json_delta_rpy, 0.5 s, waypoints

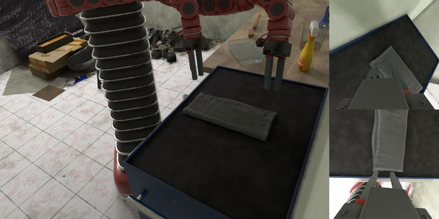R 464 320 1072, 26 5 -96, 72 -67 16, 36. L 620 530 1078, 52 -24 -82, 20 -90 39, 36. Camera 1240 143 1533, -79 4 -61, 13 99 -10

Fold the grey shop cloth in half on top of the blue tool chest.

{"right": {"position": {"x": 6.7, "y": -15.2, "z": 14.2}, "rotation": {"roll": 0.2, "pitch": 0.4, "yaw": 0.0}}, "left": {"position": {"x": -1.9, "y": -5.5, "z": 16.4}}}
